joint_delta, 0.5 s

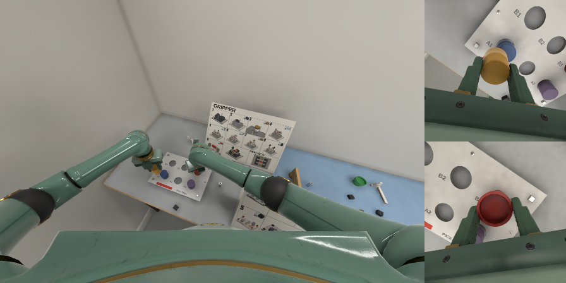R joints 36 -6 -65 59 45 -81 57, 426 77 76, 22 14 -97, 42 -91 -3, 48. L joints 31 42 -52 93 79 -101 80, 401 274 120, 0 1 -100, 18 -98 -1, 38. Torso joints 510. Base. Head 0 53. Camera 97 0 737, 60 0 -80, 0 -100 0

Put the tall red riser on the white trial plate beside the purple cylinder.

R502490495471492519491489 L501499500499500500499490 B500500500 E501500
